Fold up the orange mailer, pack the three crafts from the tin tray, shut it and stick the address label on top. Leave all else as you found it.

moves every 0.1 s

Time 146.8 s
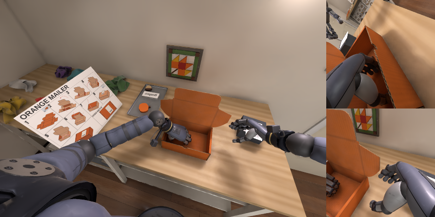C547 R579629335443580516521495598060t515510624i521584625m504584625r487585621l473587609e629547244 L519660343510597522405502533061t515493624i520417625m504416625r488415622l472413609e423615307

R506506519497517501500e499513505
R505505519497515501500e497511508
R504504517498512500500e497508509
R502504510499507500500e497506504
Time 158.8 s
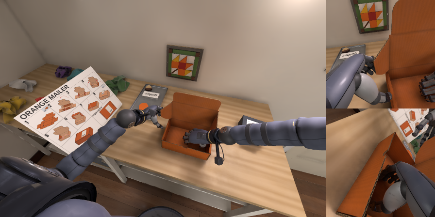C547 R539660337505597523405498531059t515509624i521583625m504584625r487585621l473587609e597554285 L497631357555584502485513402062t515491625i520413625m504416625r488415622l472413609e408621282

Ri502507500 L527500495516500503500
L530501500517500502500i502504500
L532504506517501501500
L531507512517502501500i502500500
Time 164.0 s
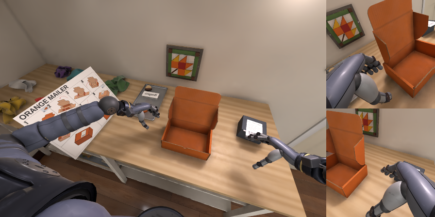C547 R586625311446582518515488598096t515488623i521606624m504606625r487606621l472604602e633544217 L484627352539591488438516424061t515491625i521416625m504415625r488415622l472413609e383588296

hold
hold
L500499499
L500499498
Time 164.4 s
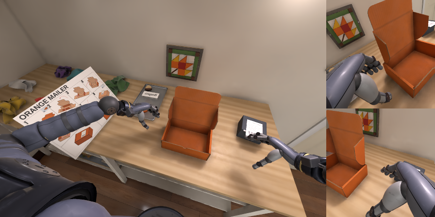C547 R586625311446582518515488598096t515488623i521606624m504606625r487606621l472604602e633543218 L484627352539591488438516424061t515491625i521416625m504415625r488415622l472413609e382588296

L499499497
hold
hold
hold
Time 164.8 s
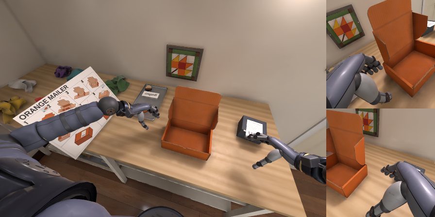C547 R586625311446582518515488598096t515488623i521606624m504606625r487606621l472604602e633543217 L484627351539591488438516424061t515491625i521416625m504415625r488415622l472413609e382588296

L495502508500496504500t500505499i500494500m500494500r500494500l500495499
L489505516500492508500
L486506521501489511500t500505500l500496499
L485506523501487512500
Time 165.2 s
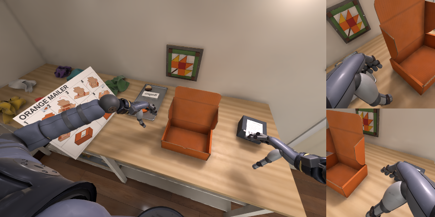C547 R586625311446582518515488598096t515488623i521606624m504606625r487606621l472604602e633543217 L480628357530595492445510417071t515496624i521410625m504410625r488409622l472408608e384589297

L484507524501487513500
L483507525502487514500
L485507524502487513500
L486507523501487512500
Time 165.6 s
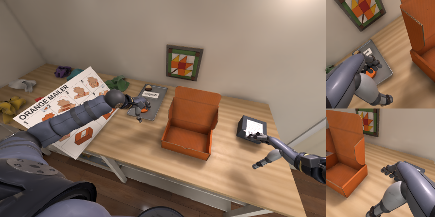C547 R586625311446582518515488598096t515488623i521606624m504606625r487606621l472604602e633543217 L472632368512599498461503408072t515497625i521410625m504409625r488409622l472408608e390593302

L487506520501489510500
L490505515501492508500
L494503508501496505500
hold
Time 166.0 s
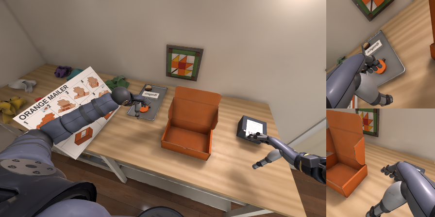C547 R586625311446582518515488598096t515488623i521606624m504606625r487606621l472604602e633543217 L467634375501600500473500404072t515497625i521410625m504409625r488409622l472408608e394596305

L500499500
L500499500500500500500
L500500500
hold
hold
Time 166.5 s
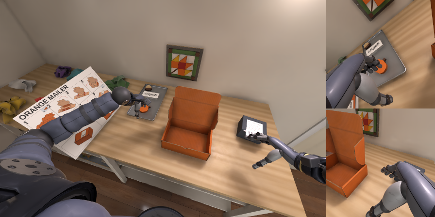C547 R586625311446582518515488598096t515488623i521606624m504606625r487606621l472604602e633543217 L467634375500600500473500404072t515497625i521410625m504409625r488409622l472408608e394596305

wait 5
R500500501
R499500502
R497499503501500500500
R496499505502500500500
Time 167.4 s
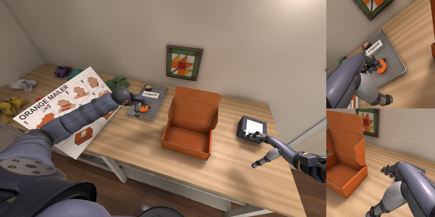C547 R585624312446582519515487598096t515488623i521606624m504606625r487606621l472604602e633544218 L467634375500600500473500404072t515497625i521410625m504409625r488409622l472408608e394596305

R495499507502501500500
R495499508503501500500
R494499509503501500500
R494499509503501500500
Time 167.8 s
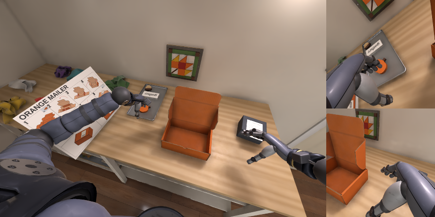C547 R583624316447581523516484597096t515488623i521606624m504606625r487606621l472604602e633548219 L467634375500600500473500404072t515497625i521410625m504409625r488409622l472408608e394596305

R494499509503501500500e500515500 Le500500501
R495499509502502500500e500518498 Le500500501
R496499508501502500500e500518496
R496500506501502500500e499518497
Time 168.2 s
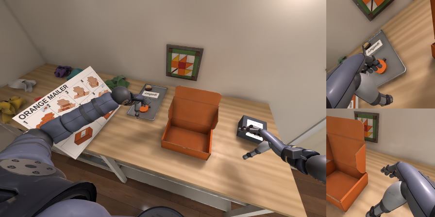C547 R581623320447581526519481596096t515488623i521606624m504606625r487606621l472604602e633555219 L467633375500600500473500404072t515497625i521410625m504409625r488409622l472408608e394595305

R498501505e499518495
R500501503501502499500e498519494
R501502501500502499500e498519492
R501501500499501500500e498517491
